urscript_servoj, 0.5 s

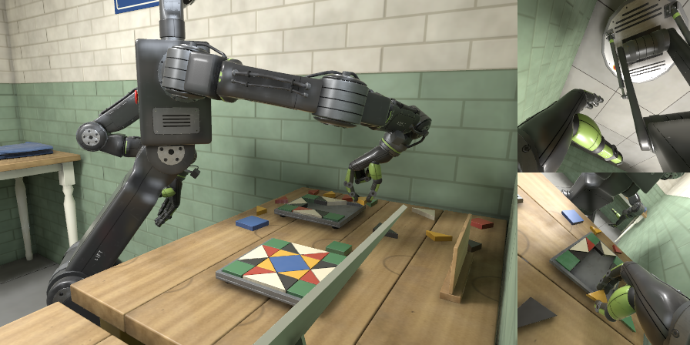R joints 78 36 -89 65 119 -92 -110, 478 -202 876, 0 0 -100, -73 68 0, 18, tips 15 29 124, 24 61 125, 6 62 125, -10 41 58, -21 41 53. L joints -60 3 -2 141 0 -108 26, -62 192 755, -86 -22 -46, -38 -32 87, 96, tips 15 12 123, 21 -106 124, 4 -106 125, -13 -107 122, -28 -104 102. Torso joints 421. Base. Camera -24 -1025 1135, 25 94 -21, 97 -26 0
servoj([1.3616, 0.6253, -1.5579, 1.1356, 2.0774, -1.6058, -1.9137]) # right
rq_move(208) # right
set_thumb([0.015, 0.029, 0.124]) # right
set_index([0.024, 0.061, 0.125]) # right
set_middle([0.006, 0.062, 0.125]) # right
set_ring([-0.010, 0.041, 0.058]) # right
set_little([-0.021, 0.041, 0.053]) # right
servoj([-1.0524, 0.0489, -0.0387, 2.4643, 0.0004, -1.8843, 0.4542]) # left
rq_move(0) # left
set_thumb([0.015, 0.012, 0.123]) # left
set_index([0.021, -0.106, 0.124]) # left
set_middle([0.004, -0.106, 0.125]) # left
set_ring([-0.013, -0.107, 0.122]) # left
set_little([-0.028, -0.104, 0.102]) # left
set_torso([0.421])
set_base([0.000, 0.000, 0.0000])

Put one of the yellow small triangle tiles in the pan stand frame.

servoj([1.3477, 0.6498, -1.6222, 1.6198, 1.9789, -1.6604, -1.9917]) # right
rq_move(249) # right
set_thumb([0.015, 0.040, 0.121]) # right
set_index([0.023, 0.055, 0.123]) # right
set_middle([0.006, 0.057, 0.123]) # right
set_ring([-0.011, 0.042, 0.056]) # right
set_little([-0.021, 0.042, 0.052]) # right
set_base([0.000, 0.000, 0.0001])
